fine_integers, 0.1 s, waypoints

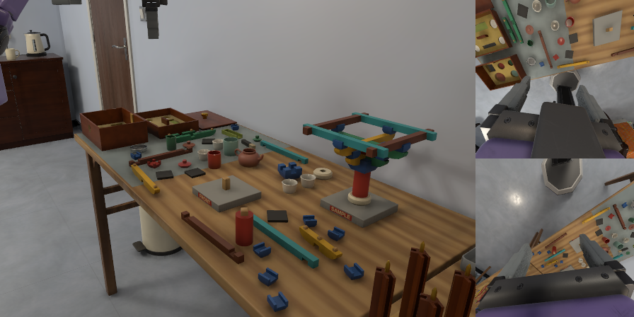R 388 -171 1314, 0 0 -100, 0 100 0, 94. L 526 261 1221, 0 0 -100, 0 -100 0, 94. Base. Camera 561 -997 1304, 16 92 -36, 99 -17 0
38804,-17069,131361,-30,31408,12,9400,52573,26123,122076,-31413,-7,0,9400,0,0,0

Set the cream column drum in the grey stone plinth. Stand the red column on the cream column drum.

38771,-17067,130948,-37,31407,12,9100,52725,26010,121642,-31412,-8,-1,9400,-1,0,0
